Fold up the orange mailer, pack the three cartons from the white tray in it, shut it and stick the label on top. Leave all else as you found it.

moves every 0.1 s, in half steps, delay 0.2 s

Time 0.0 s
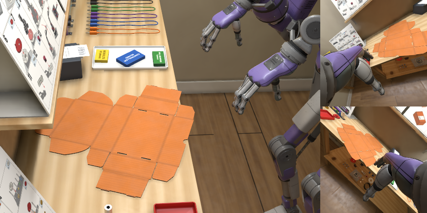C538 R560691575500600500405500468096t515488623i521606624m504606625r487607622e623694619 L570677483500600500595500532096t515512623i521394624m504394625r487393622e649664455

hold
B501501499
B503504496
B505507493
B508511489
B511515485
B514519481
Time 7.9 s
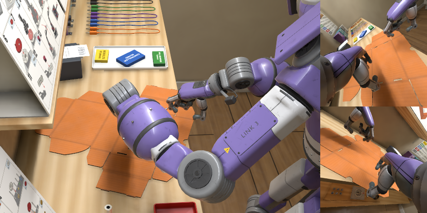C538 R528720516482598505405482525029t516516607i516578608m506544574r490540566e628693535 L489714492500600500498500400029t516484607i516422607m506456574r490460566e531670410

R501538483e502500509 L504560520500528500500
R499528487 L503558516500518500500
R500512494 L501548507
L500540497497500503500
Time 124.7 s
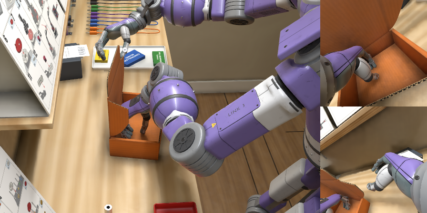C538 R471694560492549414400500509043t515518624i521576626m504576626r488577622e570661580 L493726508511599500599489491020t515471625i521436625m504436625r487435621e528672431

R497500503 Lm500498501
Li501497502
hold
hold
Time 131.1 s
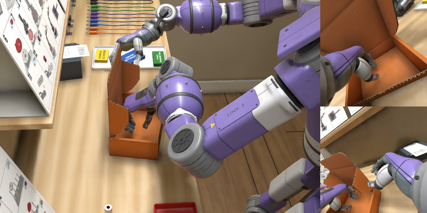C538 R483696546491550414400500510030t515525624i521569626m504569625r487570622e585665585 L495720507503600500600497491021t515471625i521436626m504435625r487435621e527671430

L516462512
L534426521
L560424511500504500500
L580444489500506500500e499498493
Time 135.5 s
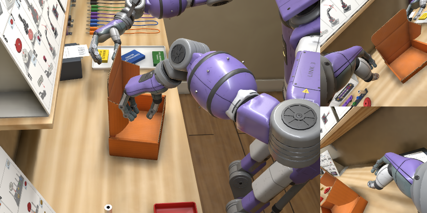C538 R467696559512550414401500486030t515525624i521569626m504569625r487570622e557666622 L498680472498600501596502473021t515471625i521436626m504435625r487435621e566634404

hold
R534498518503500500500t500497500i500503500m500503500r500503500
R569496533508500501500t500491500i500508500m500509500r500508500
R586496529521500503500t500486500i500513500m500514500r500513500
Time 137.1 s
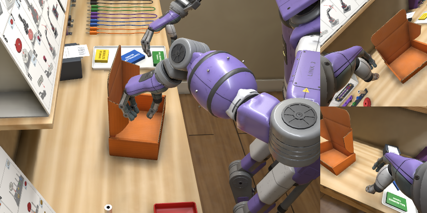C538 R510703580503594466401499489060t515510624i521584626m504584625r487584622e586637648 L498680472498600501596502473021t515471625i521436626m504435625r487435621e566634404

R494534569535502504500
R496532562528500505500
R496528554518500503500
R497522542514502501500
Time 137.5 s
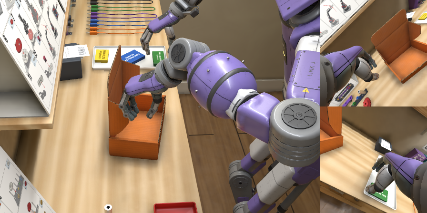C538 R509710595500600491401499490060t515510624i521584626m504584625r487584622e587636648 L498680472498600501596502473021t515471625i521436626m504435625r487435621e566634404

R498514531510500502500
R500508516
hold
hold
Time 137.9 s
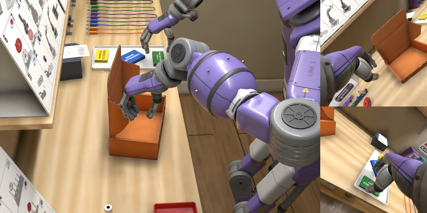C538 R508714604498600499401498489060t515510624i521584626m504584625r487584622e588635648 L498680472498600501596502473021t515471625i521436626m504435625r487435621e566634404

hold
hold
hold
R499498498
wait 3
R500524518502504499500t500503500m500499500r500498500
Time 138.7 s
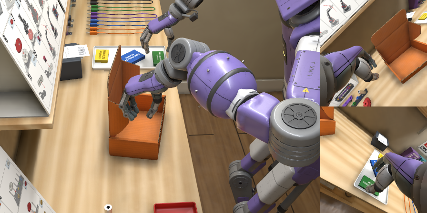C538 R508714604498600499401498489060t515510624i521584626m504584625r487584622e588635648 L498680472498600501596502473021t515471625i521436626m504435625r487435621e566634404

R498546534502506499500t500508500i500497500m500498500
R498546525t500502500i500499500m500499500
R497534508498502501500t500499500i500498500m500499500
R492522499
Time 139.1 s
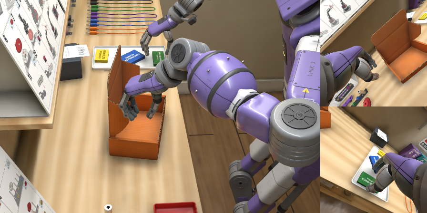C538 R508720608499600500400499492054t515514624i521583626m504583626r487583622e588637648 L498680472498600501596502473021t515471625i521436626m504435625r487435621e566634404

R487512498
R487510501
R492516499t500501500i500498500m500497500r500497500
R503516500t500502500i500492500m500491500r500492500
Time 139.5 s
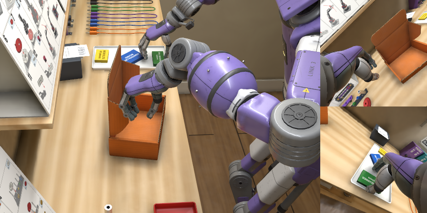C538 R506724608498600499400498493059t515508624i521582626m504582626r487583622e587641647 L498680472498600501596502473021t515471625i521436626m504435625r487435621e566634404

R510516502t500505501i500499500m500499500r500495500
R511516504t501513500i500496499m500499499r500495500
Rt501521499i500492499m500497499r500496500
R504516502t502525496i500488498m500493498
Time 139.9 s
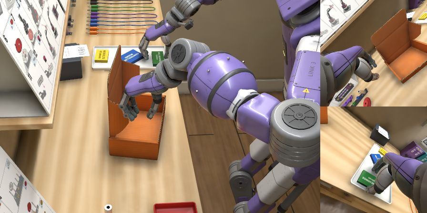C538 R506724608499600500400499492055t515509624i521578626m504578626r487577622e587642647 L498680472498600501596502473021t515471625i521436626m504435625r487435621e566634404

Rt502524496i500490498m500494499r500497500
Rt502524496i500492498m500494499r500496500
Rt501514498i500494499m500496500r500495500
R500504500t501506500i500496500m500498501
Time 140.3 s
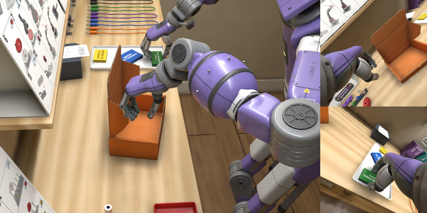C538 R507724609499600499400499493036t515521623i521571624m504572624r487572622e587641647 L498680472498600501596502473021t515471625i521436626m504435625r487435621e566634404

R503494500t500503500i500498500m500499500r500499500
R503474500r500499500
R500454500t500504500i500496500m500497500r500498499
R500460500t500504500r500502499
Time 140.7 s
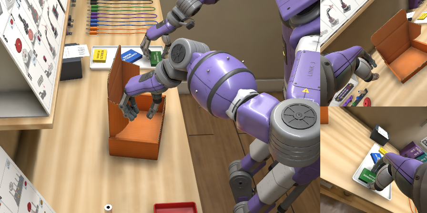C538 R507723608498600499400498493034t515523623i521570625m504572625r487569622e588641647 L498680472499600501596502473021t515471625i521436626m504435625r487435621e566634404

Rt500498501i500503501m500501501r500504500
hold
hold
hold
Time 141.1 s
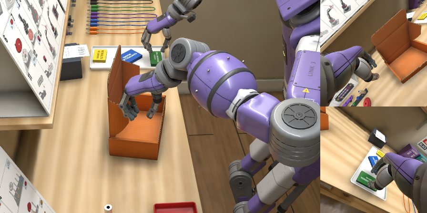C538 R507717608498600500400498493031t515525624i521569625m504571625r487571621e588636648 L498680472498600501596502473021t515471625i521436626m504435625r487435621e566634404

R500500500503486503500t500497500i500503500m500502500r500502500
R498498501504470505500t500492500i500508500m500508500r500508500
R500498503505464506500t500486500i500513500m500513500r500513500
R501498502505464506500t500483500i500516500m500516500r500515500
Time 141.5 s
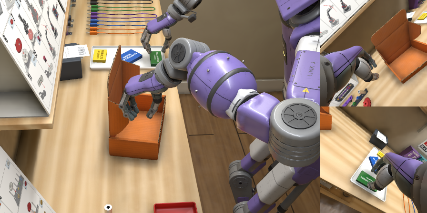C538 R507717609497600501401497486037t515521624i521573625m504573625r487574622e588635648 L498680472498600501596502473021t515471625i521436626m504435625r487435621e566634404

R503498500504466505500t500482500i500517500m500517500r500517500
R500496500502464506500t500483500i500515500m500517500r500514500
R501498502504464507500i500511500r500511500
R500498503505464506500
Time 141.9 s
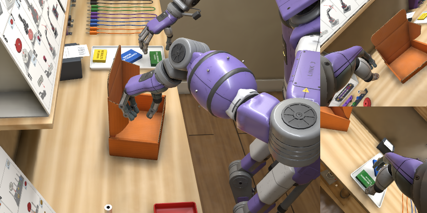C538 R507716609492600503408494460077t515501625i521593626m504593626r487593622e588632649 L498680472498600501596502473021t515471625i521436626m504435625r487435621e566634404

R500498503505464506500
R501498502505464506500
R503500503505464506500
R501498502504464507500
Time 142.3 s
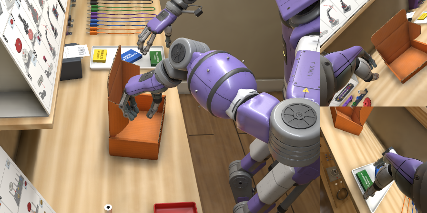C538 R507716609487599503422492438094t515493624i521602626m504601626r487601622e587630649 L498680472498600501596502473021t515471625i521436626m504435625r487435621e566634404

R500498500504464507500
R500498500505464506500
R500498500505464506500
R501498502504464507500
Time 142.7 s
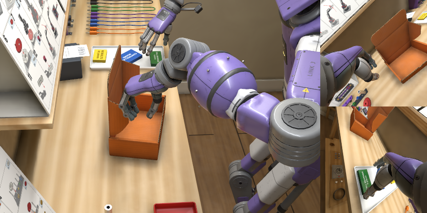C538 R507716610481598502441491419094t515493624i521601626m504601626r487601622e587630649 L498680472498600501596502473021t515471625i521436626m504435625r487435621e566634404

R500498503504464507500
R500498503505464506500e489510496
R500498503505464506500
R500498503505464506500
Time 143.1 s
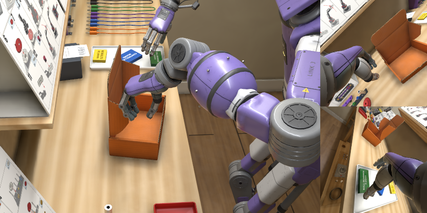C538 R507715610476597500465491407094t515493624i521601626m504601626r487601622e586633649 L498680472498600501596502473021t515471625i521436626m504435625r487435621e566634404

R501500502505466506500
R501498502504466505500
R500498503504470505500
R500498503504474505500
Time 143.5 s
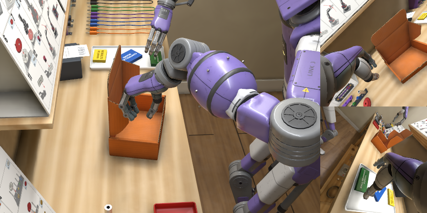C538 R506715610472596496491494401094t515493624i521601626m504601626r487601622e583636648 L498680472498600501596502473021t515471625i521436626m504435625r487435621e566634404

R501500502503482503500
R500500500501488502500
R500500500501492502500
hold
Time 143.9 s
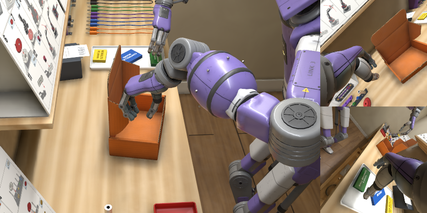C538 R507714611470595493508496400094t515493624i521601626m504601626r487601622e581638647 L498680472498600501596502473021t515471625i521436626m504435625r487435621e566634404

R500500500500500500500
hold
hold
R497526500
R497548500500498500500
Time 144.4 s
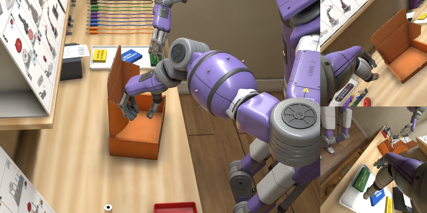C538 R506714610469595493510496401094t515493624i521601626m504601626r487601622e581639647 L498680472498600501596502473021t515471625i521436626m504435625r487435621e566634404

R497548500
R498534501
R500520503
R500512506
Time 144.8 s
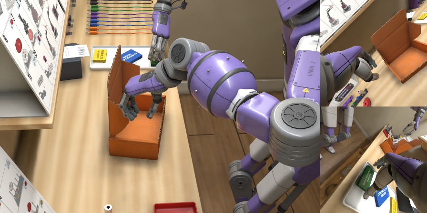C538 R506721610470595493511496401094t515493624i521601626m504601626r487601622e579644645 L498680472499600501596502473021t515471625i521436626m504435625r487435621e566634404

R501510504e494500500
R501512502t500502500i500502499m500498500r500498500
R500508497t500504500m500496500r500496500
R501504492t500504500m500496500
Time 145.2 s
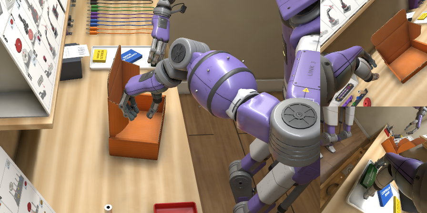C538 R506725611470595492511496401094t515493624i521602626m504601626r487601622e578645644 L498680472498600501596502473021t515471625i521436626m504435625r487435621e566634404

Rt500505500m500495500r500496500
R500502497t501506500m500495500r500496500
Rt501503501i500504499m501500500r500498500
Rt501508501i499500500m500499500r500498500
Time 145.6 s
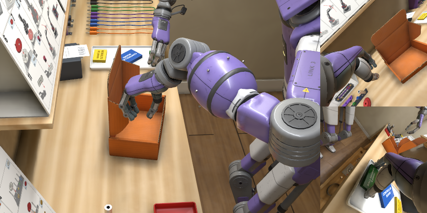C538 R506726610469595493511496401089t514494624i521599626m504597625r487597622e578645644 L498680472498600501596502473021t515471625i521436626m504435625r487435621e566634404

Rt502516502i500495501m500497500
Rt502525501i500489502m500493500
Ri500490502
R500502497m500492499
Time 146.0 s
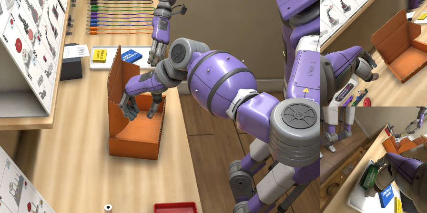C538 R506726610469595493511497401083t513499624i521598626m504595625r487594622e578645644 L498680472498600501596502473021t515471625i521436626m504435625r487435621e566634404

R500494497
R500484497
R500464500m500491500
R498450501
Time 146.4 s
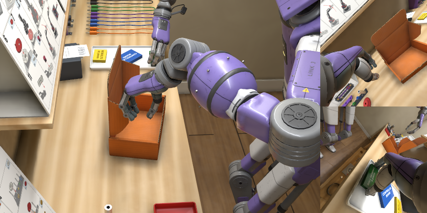C538 R506725610470595493511497401080t514501625i521597627m504595625r487594622e578645644 L498680472499600501596502473021t515471625i521436626m504435625r487435621e566634404

R498460501
hold
hold
Rt500520500
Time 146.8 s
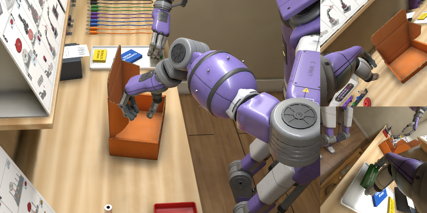C538 R506717610469595493511496401080t515501625i521597627m504595625r487594622e580641646 L498680472498600501596502473021t515471625i521436626m504435625r487435621e566634404

R500496494
R504472465500504500500
R509446431500506500500
R512442410500508500500
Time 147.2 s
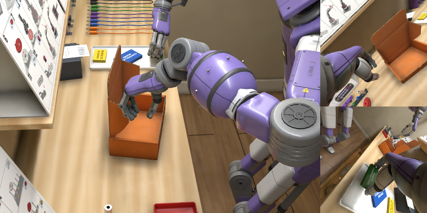C538 R506716609470595493511496401080t515502625i521597627m504595625r487594622e580641646 L498680472498600501596502473021t515471625i521436626m504435625r487435621e566634404

R513454402500508500500
R513468399500508500500
R514480395497508500500t499520500m501491500
R513484393497508500500e471524488
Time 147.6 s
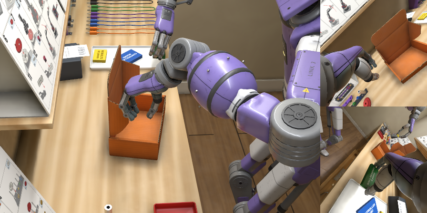C538 R508706590469595496505497400080t514502625i521597627m504595625r487594622e581636647 L498680472498600501596502473021t515471625i521436626m504435625r487435621e566634404

R513486390499508498500
R509486391500508500500
R506488388498510501500
R502494390498510501500
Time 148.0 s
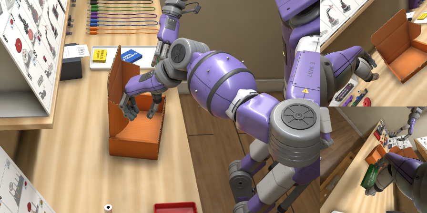C538 R511702567469595497499497400080t513502625i521597627m505596625r487594622e575641645 L498680472498600501596502473021t515471625i521436626m504435625r487435621e566634404

R498498391499508498500
R493500392500506500500
R491504389500506500500
R489504390
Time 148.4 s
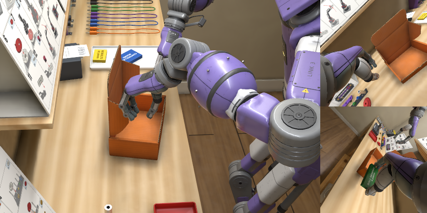C538 R511701544469595499493496400080t513502625i521597627m505596625r487594622e564655634 L498680472498600501596502473021t515471625i521436626m504435625r487435621e566634404

R486504390
R475506395
R460514405
R445536431
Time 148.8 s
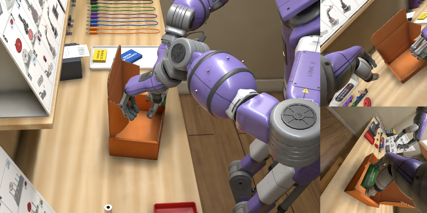C538 R508702520469595500491497400080t513502625i521597627m505596625r487594622e551668615 L498680472498600501596502473021t515471625i521436626m504435625r487435621e566634404

R442560458
R459584480t502519500i499491501m500490500
R483594496
R497576503
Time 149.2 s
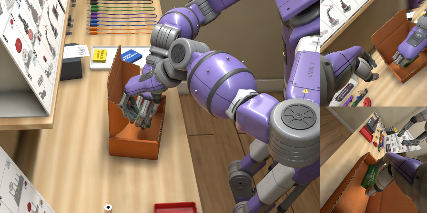C538 R497712507470595500491497400080t513502625i521597627m505596625r487594622e544672599 L498680472498600501596502473021t515471625i521436626m504435625r487435621e566634404

R501544504
R500522503
R501512502t500515500i500494501m500493500
Rt500505500i500498500m500498500
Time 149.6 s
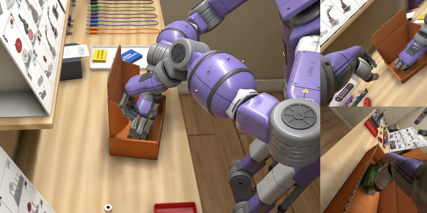C538 R496725507469595499491496400079t515502625i521596627m504596625r487594622e547676596 L498680472498600501596502473021t515471625i521436626m504435625r487435621e566634404

Rt500499500i500501500m500501500r500501500
R498502501i500501500m500501500r500502500
Rt501498500i500502500m500502500r500503500
Rt501498501i500502500m500502500r500503500
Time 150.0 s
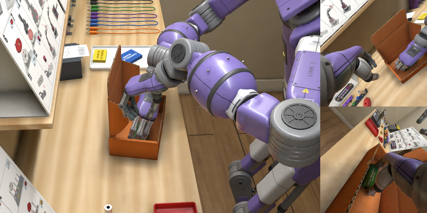C538 R496726507469595499491496400082t514500625i521598626m504597625r487594622e547676596 L498680472498600501596502473021t515471625i521436626m504435625r487435621e566634404

Rt501496500i500503499m500503500r500504500
Rt501496500i500501500
hold
Rt501498500
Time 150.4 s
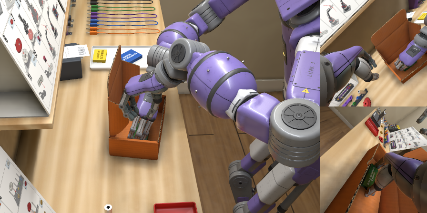C538 R496726507469595500491497400087t514497625i521600626m504600625r487598622e547676596 L498680472498600501596502473021t515471625i521436626m504435625r487435621e566634404

Ri500499500
Ri500498501
Ri500497501
R501494502t501496499i500501500m500504500r500504500
R507456502t501492498i500505499m500505500r500507500
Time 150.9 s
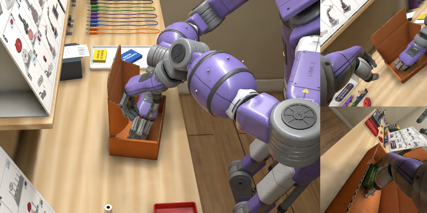C538 R496726507469595500491497400090t514495625i521600626m504600625r487599622e547676596 L498680472498600501596502473021t515471625i521436626m504435625r487435621e566634404

R514416504i500506498
R526402509t500496499m500502500
R543414519i500503499
R555436539500504500500
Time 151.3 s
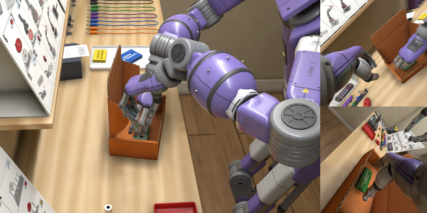C538 R498714508469595499491496400096t515488623i521603625m504605625r487606622e546675598 L498680472498600501596502473021t515471625i521436626m504435625r487435621e566634404

R559464562500510500500
R548482586500514500500
R528492600500516500500e555470590
R515498606500518497500
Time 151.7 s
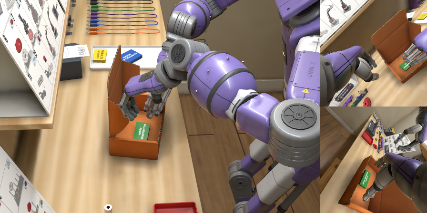C538 R510702518468595500486496401096t515488623i521605624m504605625r487606622e549672607 L498680472498600501596502473021t515471625i521436626m504435625r487435621e566634404

R510498606500518497500
R508498607502518499500
R504498608500518500500
R493504604500520500500
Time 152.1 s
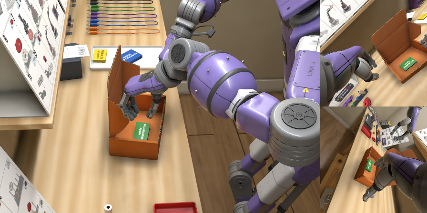C538 R513702540469595504474496404096t515488623i521605624m504605625r487606622e562665626 L498680472499600501596502473021t515471625i521436626m504435625r487435621e566634404

R477510602502520499500
R461516595502518499500
R448520590500518500500
R443522590500518500500
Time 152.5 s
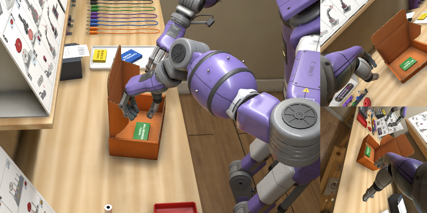C538 R510703562470595509460496408096t515488623i521605624m504605625r487606622e574652640 L498680472498600501596502473021t515471625i521436626m504435625r487435621e566634404

R443522590501518502500
R443522590501518502500
R444522588500518500500
R443522587500520500500
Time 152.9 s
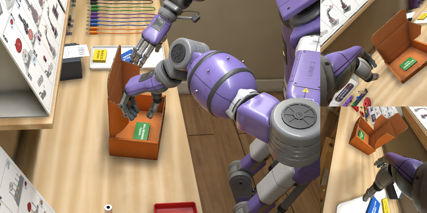C538 R499707581472595513449496414096t515488623i521605624m504605625r487606622e577645644 L498680472498600501596502473021t515471625i521436626m504435625r487435621e566634404

R444522585501518502500
R452518576501512502500
R462514563500508500500
R470512548
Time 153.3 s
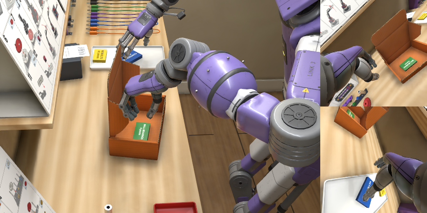C538 R487712600473595516438496422096t515488623i521605624m504605625r487606622e576644644 L498680472498600501596502473021t515471625i521436626m504435625r487435621e566634404

R478510535501504502500
R487504519501502502500
hold
hold
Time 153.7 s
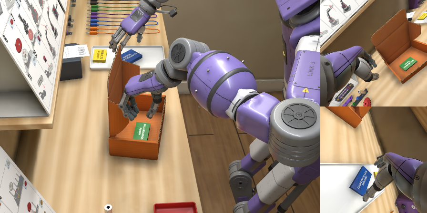C538 R481714609474595517435496424096t515488623i521605624m504605625r487606622e574645643 L498680472498600501596502473021t515471625i521436626m504435625r487435621e566634404

hold
R497532505t500501500
R494558508
R495562504
R498542501
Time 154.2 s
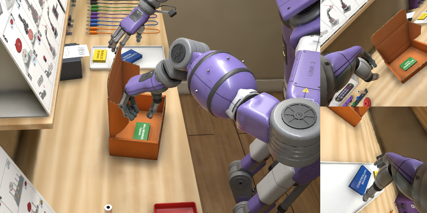C538 R481716610474595517435496424096t515488623i521605624m504605625r487606622e574647642 L498680472498600501596502473021t515471625i521436626m504435625r487435621e566634404

R501524502
hold
hold
Rt500507501i500494501m500497500r500498500
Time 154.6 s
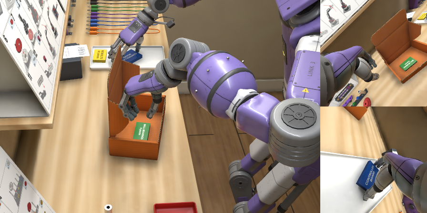C538 R480726611474595517435496424096t515489623i521605624m504605625r487606622e572652639 L498680472498600501596502473021t515471625i521436626m504435625r487435621e566634404

R499500498t500508501i500491501m500495500r500496500
Rt500507501m500495500
Rt500503501i500499500m500495500r500496499
Rt501507501i500497501m500499500r500494499
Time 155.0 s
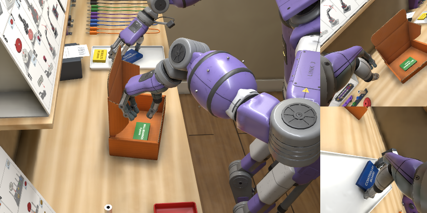C538 R480726611474595517435496424092t515493624i521599625m504602625r487603622e572652639 L498680472498600501596502473021t515471625i521436626m504435625r487435621e566634404

Rt501514502i500493501m500499500r500493500
Rt501521502i500489502m500497501
Rt502519502
Ri499489501m500496500r500498500
